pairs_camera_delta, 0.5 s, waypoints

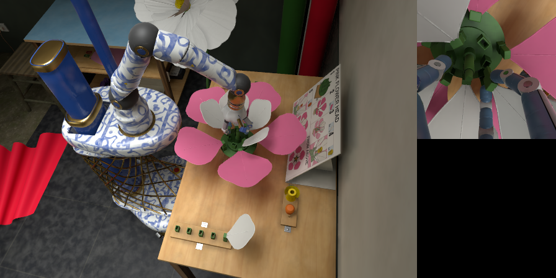R 89 -42 1237, -5 54 84, -97 -21 8, 44, tips 0 -60 146, 13 7 148, -14 7 148. Base. Camera 1933, -11 -56 -82

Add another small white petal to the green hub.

position x=-1 y=+4 z=+6 rotation rx=-0.3 ry=-0.6 rz=-0.3 grip=-15 thumb thumb_x=+0 thumb_y=+1 thumb_z=+0 index index_x=-12 index_y=-1 index_z=-5 middle middle_x=+12 middle_y=-2 middle_z=-5 | base forward=+0 left=+0 turn_left=+0.0
